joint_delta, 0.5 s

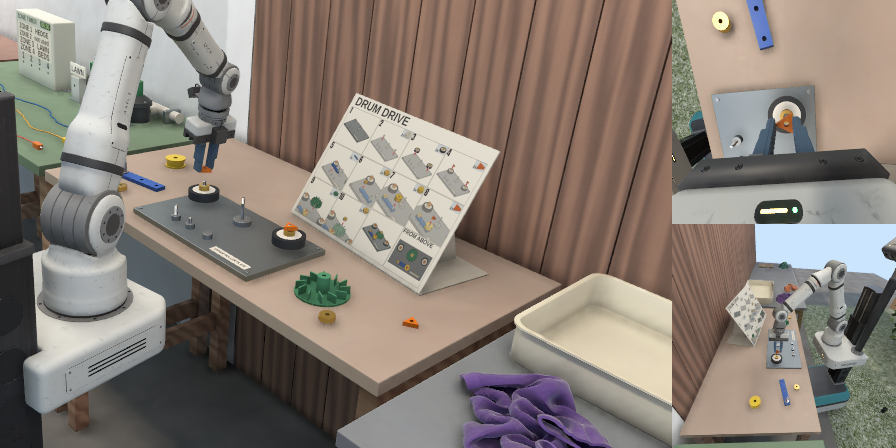R joints -14 19 110 14 47 105, 529 161 94, 4 19 -98, 98 -17 0, 23. Torso joints 393. Camera -731 -1004 706, 78 49 -39, 56 -82 11

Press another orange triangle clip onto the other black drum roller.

R500523514509464487477
